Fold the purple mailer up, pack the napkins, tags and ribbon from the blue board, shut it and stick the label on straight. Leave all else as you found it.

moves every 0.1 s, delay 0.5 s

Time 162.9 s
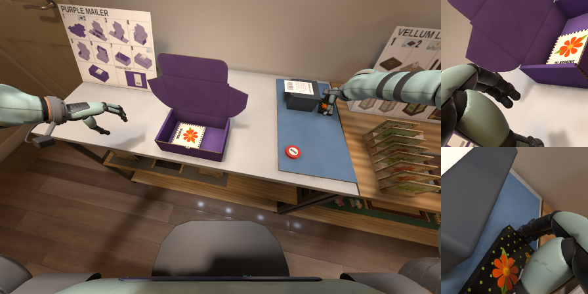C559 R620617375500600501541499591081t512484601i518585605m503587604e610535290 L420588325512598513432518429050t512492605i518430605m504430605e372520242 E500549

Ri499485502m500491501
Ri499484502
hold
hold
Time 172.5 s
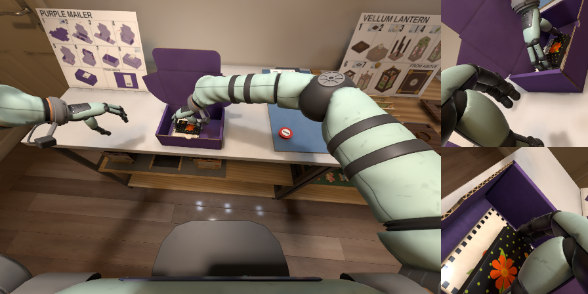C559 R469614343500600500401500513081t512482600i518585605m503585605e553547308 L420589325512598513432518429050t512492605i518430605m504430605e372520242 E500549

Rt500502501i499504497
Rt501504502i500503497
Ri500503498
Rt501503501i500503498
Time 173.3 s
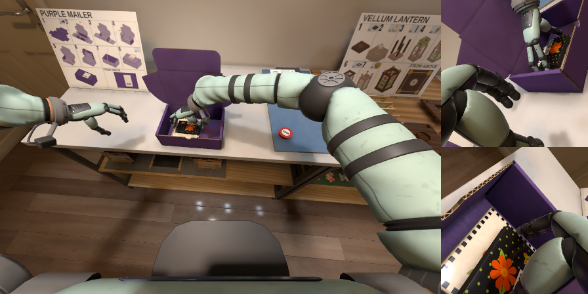C559 R469614343500600500401500513081t512480598i518594602m503598601e553547308 L420589325512598513432518429050t512492605i518430605m504430605e372520242 E500549

R501483498
hold
hold
hold
hold
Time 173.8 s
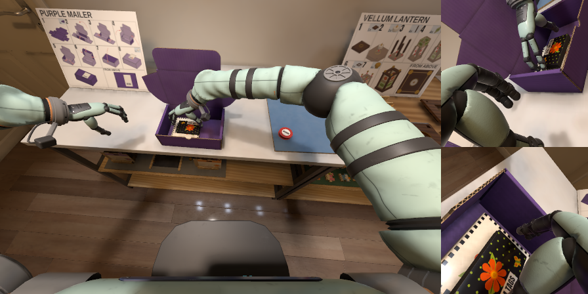C559 R470606343500600501401500513081t513482599i517594602m503598601e555541308 L420589325512598513432518429050t512492605i518430605m504430605e372520242 E500549

hold
R502499498
hold
hold
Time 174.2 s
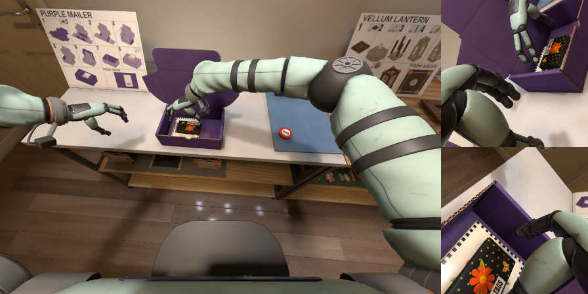C559 R470604343500600500401500513081t513482599i517594602m503598601e555541308 L420589325512598513432518429050t512492605i518430605m504430605e372520242 E500549

R503495499m500499500
R511480498500501500500t500506503i501492503m500494503
R522467496500504500500t500511505m500488504e522472499
R536473495500509500500t500506502i500492503m500499500
R547486496499513500500t500499499i500499500m500500501
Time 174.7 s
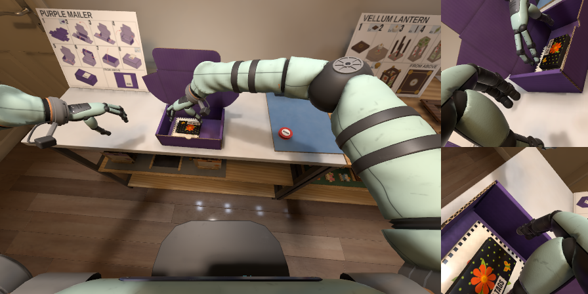C559 R470604343500600500401500513081t513482599i517594602m503598601e555541308 L420589325512598513432518429050t512492605i518430605m504430605e372520242 E500549

R552494497499515500500t500501501m500499502
R552497497499516500500t500500501m500497502e538475487
R552497497499516500500m500495501
R552497497499515499500t500505502m500496500
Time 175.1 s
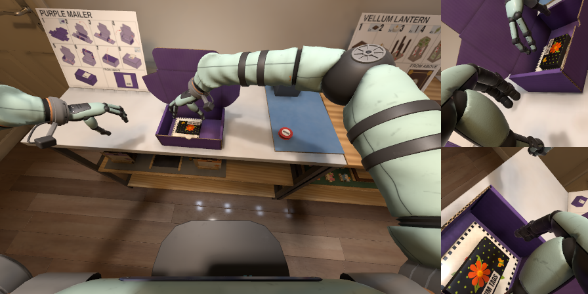C559 R476595342500600501402500518081t512488602i518585606m503590604e566531307 L421589325512598513432518429050t512492605i518430605m504430605e373520242 E500549

R553497496500515499500t500509503i500499501m500497501
R553497496500516499500t501520504i500491501m500494501
R553497496499516500500t500501500i500504499m500499500e530487478
R553498497499516500500
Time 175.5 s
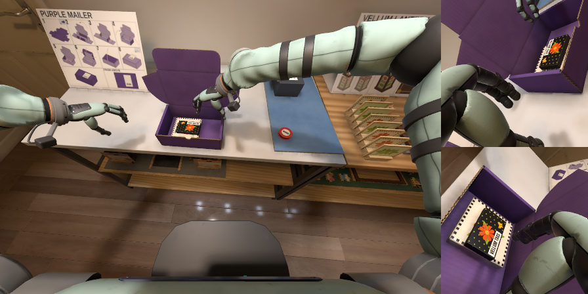C559 R495593341499600500407499537081t512488602i518582606m503590605e579522304 L420589325512598513432518429050t512492605i518430605m504430605e372520242 E500549

R552498497499516499500
R552499496499515499500
R552498496500515499500
R552499497500516499500
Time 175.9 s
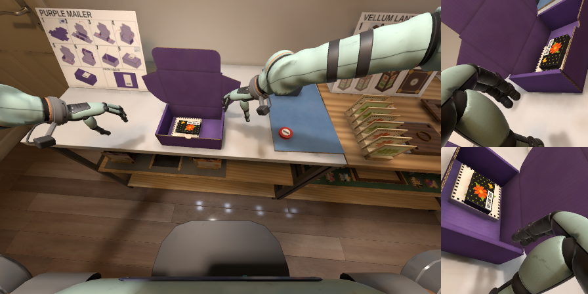C559 R521592340500600500420499560068t513500606i517577607m504585606e598513292 L420588325512598513432518429050t512492605i518430605m504430605e372520242 E500549

R550504497500515500500
R545512497500514500500
R530527498500509499500
R513538499500504499500
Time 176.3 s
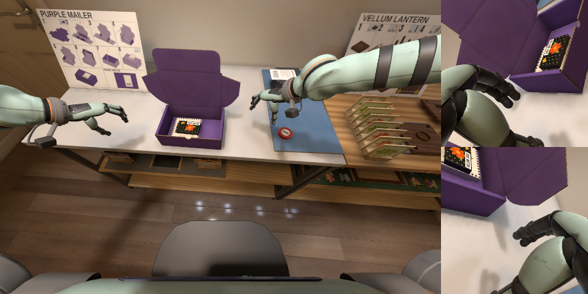C559 R544592340499600500436500577080t512493604i518586605m504586605e612512280 L420589325512598513432518429050t512492605i518430605m504430605e372520243 E500549

R503527499
R500508499500500500500
hold
hold
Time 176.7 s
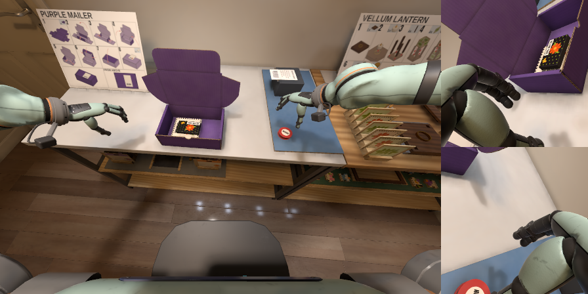C559 R564596339499600500455499589081t512493604i518586605m504586605e620517273 L420589325512598513432518429050t512492605i518430605m504430605e372520243 E500549

hold
hold
R500499500
R499499500e496497504
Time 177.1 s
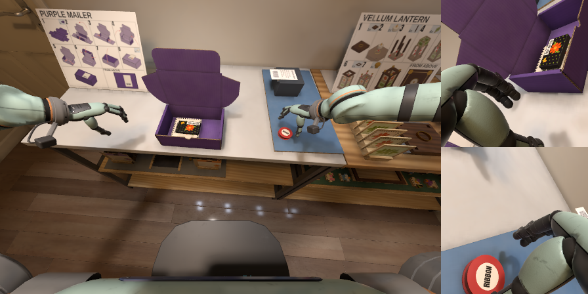C559 R566606339500600500456500590081t512493604i518586605m504586605e620521274 L420589325512598513432518429050t512492605i518430605m504430605e372520242 E500549

hold
hold
hold
R502514498500496500500
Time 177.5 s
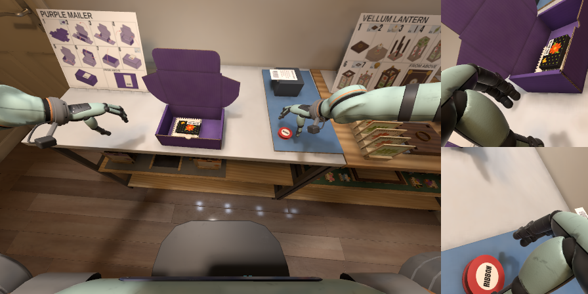C559 R566606339500600500456500590081t512493604i518586605m504586605e620521274 L420589325512598513432518429050t512492605i518430605m504430605e372520243 E500549

R503527498500493500500
R502525499500495500500
R501518499
R500509498
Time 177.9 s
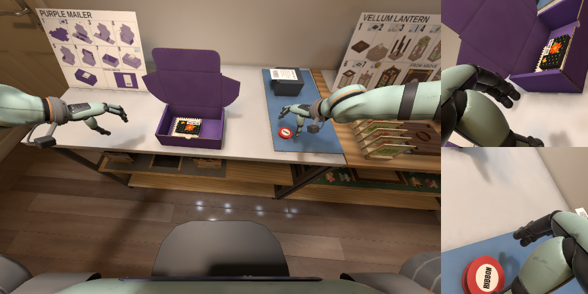C559 R565605339500600500456500590081t512493604i518586605m504586605e619520275 L420589325512598513432518429050t512492605i518430605m504430605e372520242 E500549

hold
hold
hold
Rt500505500i500499500m500497500
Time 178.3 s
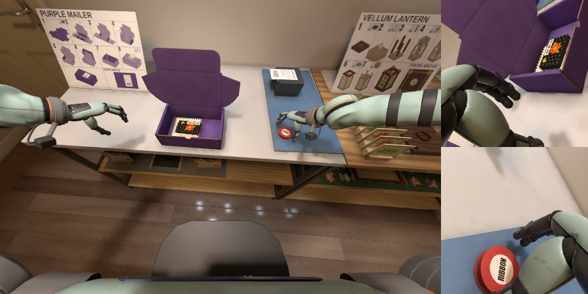C559 R566615339500600499450500587081t512493604i518586605m504586605e619526278 L420589325512598513432518429050t512492605i518430605m504430605e372520242 E500549

Rt500510500i500493500m500491500
Rt500514500i500490500m500487500
Rt500513500i500489499m500487500
Rt500513500i500490499m500488500
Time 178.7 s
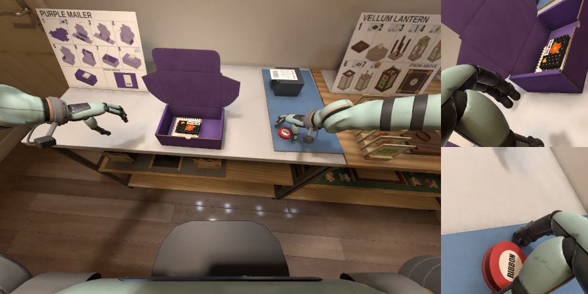C559 R566617339500600500450500587081t512493604i518586605m504586605e619527278 L420589325512598513432518429050t512492605i518430605m504430605e372520243 E500549

Rt500511500i500489500m500488500
Rt500501500m500493500
Rt500507500i500497501m500499500
Rt501516498i500494499m500498499
Rt501524497i500491499m500497499
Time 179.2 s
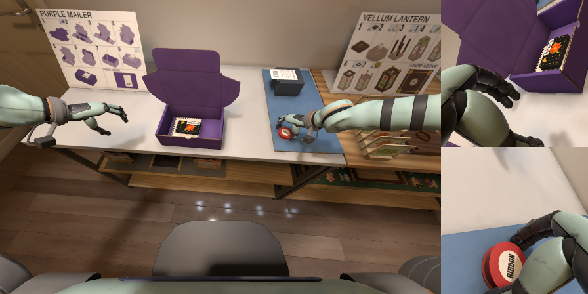C559 R566617339500600500450500587057t512505604i517576605m504575605e619527278 L420589325512598513432518429050t512492605i518430605m504430605e372520242 E500549

Rt501521497m500495499
Rt501520497i500487499m500492499
hold
hold
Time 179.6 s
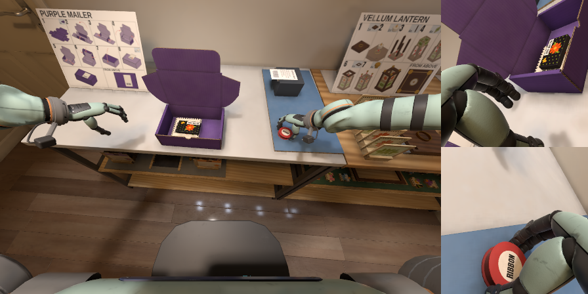C559 R566617339500600500450500587049t513508604i518568606m503569605e619527278 L420589325512598513432518429050t512492605i518430605m504430605e372520243 E500549

R501492499 L499498505496498495500
R501483499 L499499512492496491500
R500467500 L499499516492495489500e505497523
R497454500e500474488 L499499516492494489500e504502521
R487452498500501500500 L499499515492494489500e504503520
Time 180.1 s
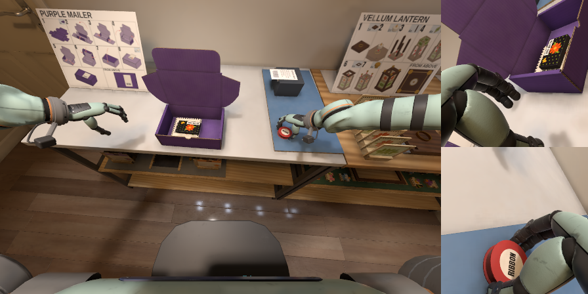C559 R566617339500600500450500587046t512511605i518570605m503571605e619527278 L420589325512598513432518429050t512492605i518430605m504430605e372520243 E500549

R475459497500502500500 L499498515492495489500e504506520
R462474498500504500500 L499499515492495489500e505506521
R452489499500505500500 L499499516492495489500
R448497499500505500500 L499499517492495489500
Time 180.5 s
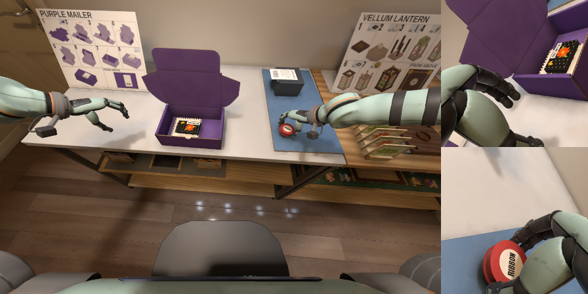C559 R566607339500600500450500587046t512511605i518570605m503570605e619519274 L420589331525597503439518423050t512492605i518430605m504430605e374518251 E500549

R448500498500505500500 L499499516492494489500
R448500497500505500500 L499499515492494489500
R448500497500504501500 L500498514492495489500
R449500497500504501500e453500527 L500498514492495489500
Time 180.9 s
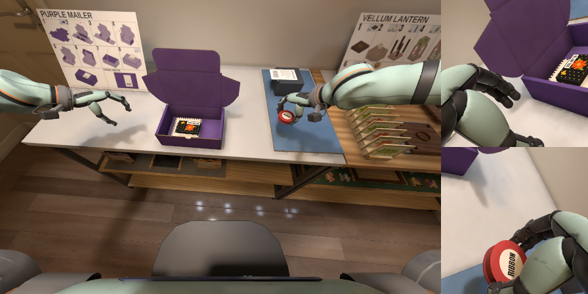C559 R553593339500600500454500589046t512511605i518570605m503570605e613513279 L420589338541591493448517416050t512492605i518430605m504430605e376521260 E500549

R449500497501505501500e450497523 L500499515492494489500
R449500498501505501500e448501520 L500499516491494489500
R449500499500505500500 L500499515491495489500
R450505500500504500500 L500499515492495489500
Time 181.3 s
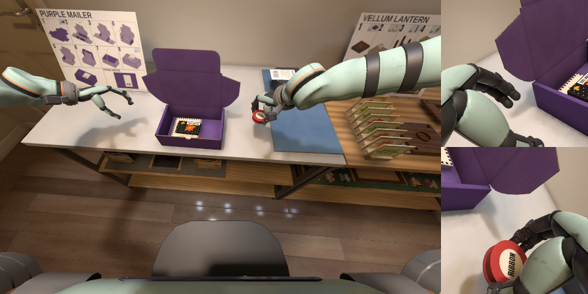C559 R530593338501600499461501592046t512511605i518570605m503570605e597513293 L420589345557581485458514410050t512492605i518430605m504430605e379524268 E500549

R454507501 L501498514493495490500
R473504501 L502498508496497494500
R492500500501500501500
hold
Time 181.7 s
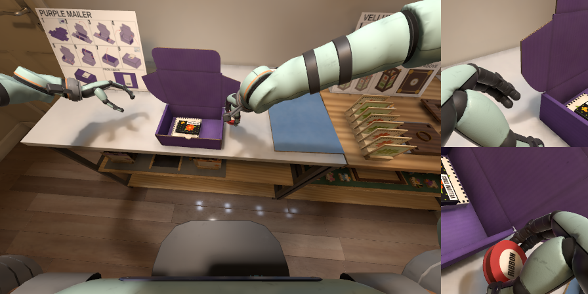C559 R507594338500600500468501595046t512511605i518570605m503570605e574512301 L421588352572567480467507406050t512492605i518430605m504430605e383529276 E500549

hold
R502499499t502520496i498487498
hold
L500499500
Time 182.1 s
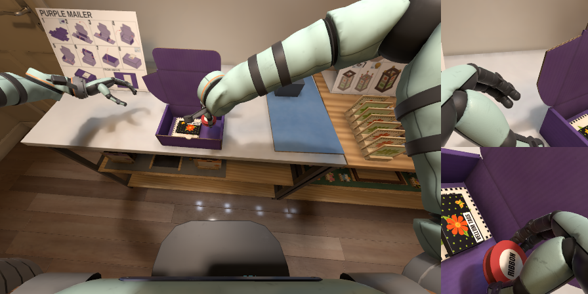C559 R491596338501600499471501596046t512511605i518570605m503570605e562515303 L421588357580556479473502404050t512492605i518430605m504430605e386532279 E500549

L500499500
hold
hold
R501520500 L508499508497499493500
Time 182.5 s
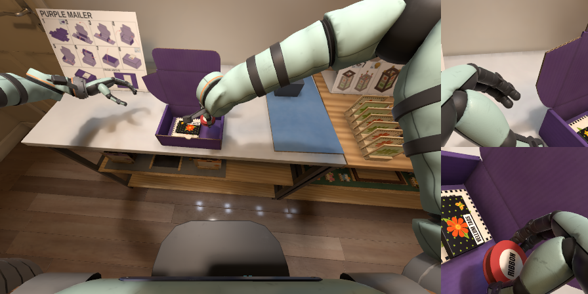C559 R491596338500600500471500596046t513511605i518570605m503570605e562515304 L421588357580556479473503404050t512492605i518430605m504430605e385532280 E500549

R500542500 L517501517494499487500
R501546501 L530502516495500489500
R501539500e492529506 L538501509498500494500
R501529498 L527498502499499497500
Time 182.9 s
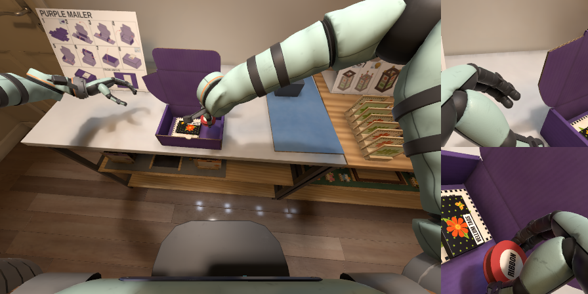C559 R491596338500600500471500596046t513511604i517570605m503570605e562515304 L420588357580556479473503404050t512492605i518430605m504430605e385532280 E500549

R501519497 L510496498
R501508498
hold
R501507498
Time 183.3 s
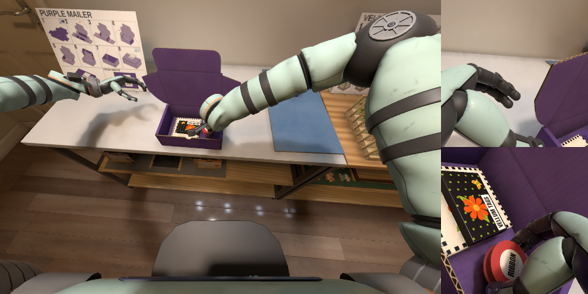C559 R490615339500600500471500596046t513511604i517570605m503570605e559528307 L432589363588542476473500404050t512492605i518430605m504430605e391538286 E500549

hold
L501499500
hold
hold
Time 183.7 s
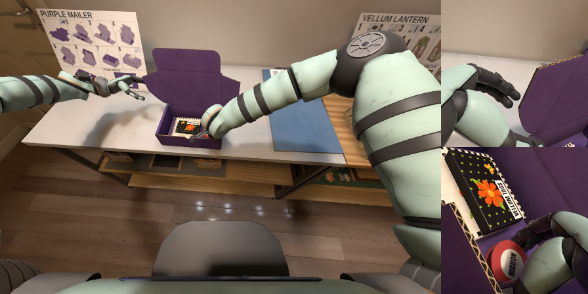C559 R490619340500600500471499596046t513512604i517570605m503571605e558532309 L434588364588541476474500403050t512492605i518430605m504430605e391538288 E500549

L501498500
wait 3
Le499506499
Le495512496
L501499499e493516493
Le494518494
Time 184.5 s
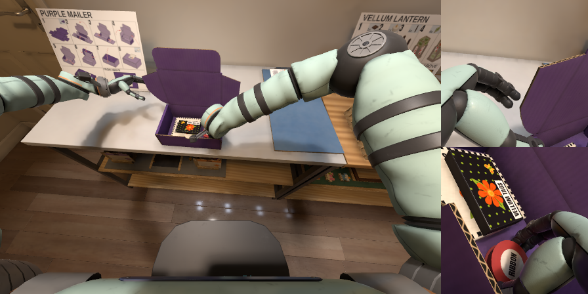C559 R490618339500600500471500596046t513511604i517570605m503571605e558532308 L434589364588541476474500403050t512492605i518430605m504430605e391538288 E500549

L501498500e495517494
Le496518495
L501499494e493514492
L501500482e487503484
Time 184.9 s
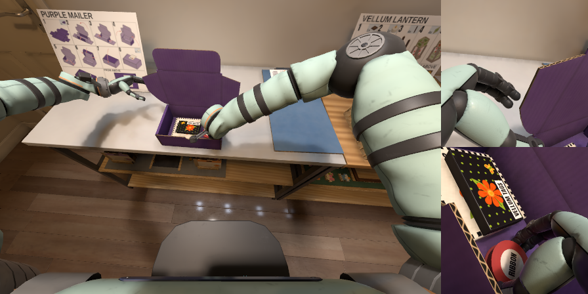C559 R490619340500600500471500596046t513512604i517570605m503571605e558532308 L434589364588541476474500403050t512492605i518430605m504430605e390541287 E500549

R501507498 L503501470501498501500e480495475
L505502466501496502500
L508503467502493502500i500501500
L517502472503489502500
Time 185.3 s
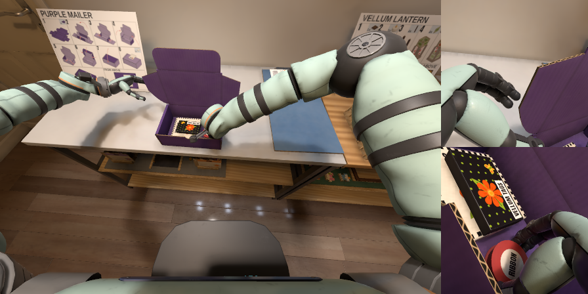C559 R490619339500600500471500596046t513511604i517570605m503570605e558532308 L435589363588541476474500403050t512492605i518430605m504430605e386549282 E500549

L524499477504487503500i500503500
L526495484504486504500
L528492492504486505500i501504500
L531490499504486506500i501505500
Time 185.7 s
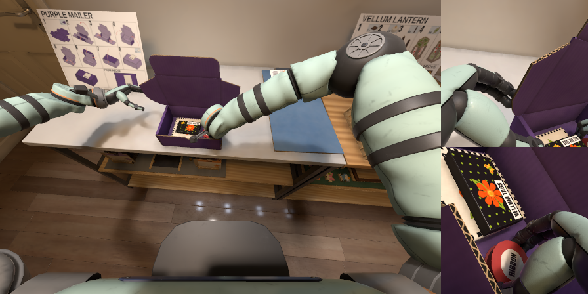C559 R490619340500600500471500596046t512511604i517570605m503570605e558532308 L436590350589544484482502402051t512492605i517427605m503429605e377546269 E500549

L532490505504486507500
L532491512504487506500
L530493519503489505500i501501501
L525496526502490506500
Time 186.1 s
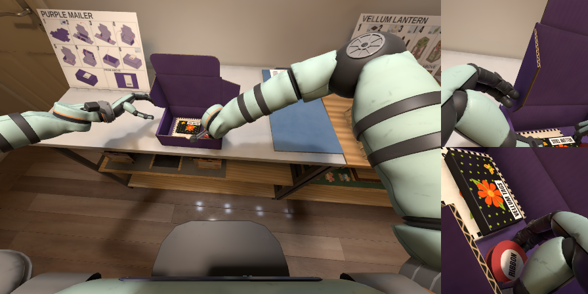C559 R490619340500600500471500596046t512511604i517570605m503570605e558532309 L447589344587550507504507400050t512492605i517428605m504430605e373544261 E500549

L518498525502492505500i501498501
L510498515i501497500
L504498505501499501500i500497500
hold
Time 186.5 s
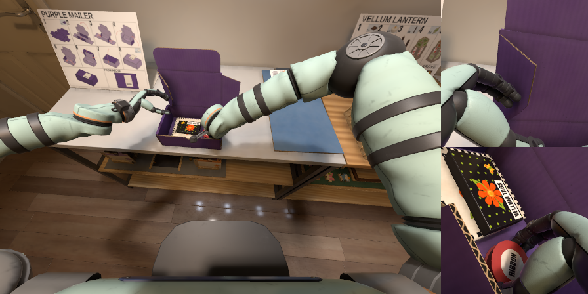C559 R490619340500600500471500596046t512511604i517570605m503570605e558532309 L459586349578556526522513403048t512492605i517433605m504430605e376546269 E500549

Lm500498501
hold
Li500498499
Lm500498500
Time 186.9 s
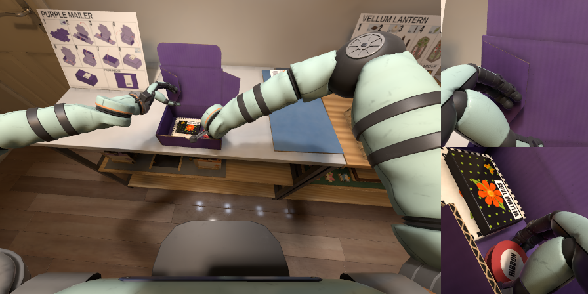C559 R490619340500600500471500596046t513511604i517570605m503570605e558532309 L463586356574560532529516406048t512492605i518431606m503431605e381549276 E500549

hold
hold
Lm501498500
Li500500501
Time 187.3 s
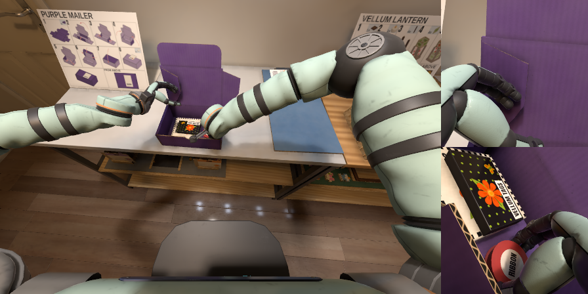C559 R490619340500600500471500596046t513511604i517570605m503570605e558532309 L463586356573559533529516406049t512492605i518430605m503430606e381549276 E500549

L496500495499502499500m501497500
L485501480498508496500
L475502471497513496500
L471502475496516500500m499501500
L472502483495517504500i499500499
L475500489496516507500
L477498492497515508500m500501500
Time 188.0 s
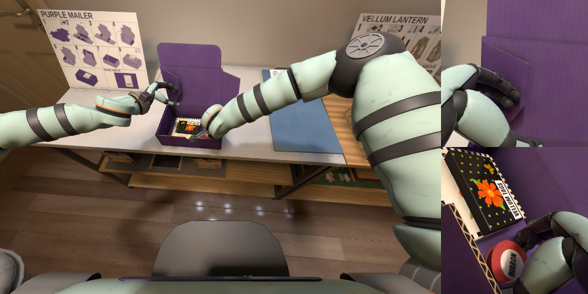C559 R490619340500600500471500596046t513511604i517570605m503570605e558532308 L462586354575559530526515405050t512492605i518430606m504429605e378547271 E500549

L479497492497515509500i500499500e509466503
L482498492497513509500e507477502
L490499495498507506500
hold
